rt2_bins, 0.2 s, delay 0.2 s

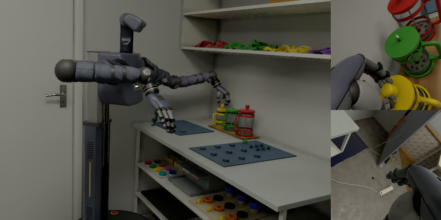R 399 -441 239, 0 0 -100, 87 -50 0, 96, tips 15 -12 123, 21 106 124, 4 106 125, -13 107 122, -28 104 102. L 510 692 169, -1 0 -100, -98 19 1, 18, tips 16 -30 124, 23 -64 125, 6 -64 125, -10 -42 56, -22 -42 51. Base. Camera 771 -1750 565, -26 95 -19, 96 28 5

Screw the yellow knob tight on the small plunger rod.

0 128 128 128 128 128 128 0 128 128 128 128 128 128 128 128 128 128 128 128 128 128 128 128 128 128 128 128 128 245 128 128 128 128 128 128 128 128 128 128 127 128 128 128 128 128 128 128
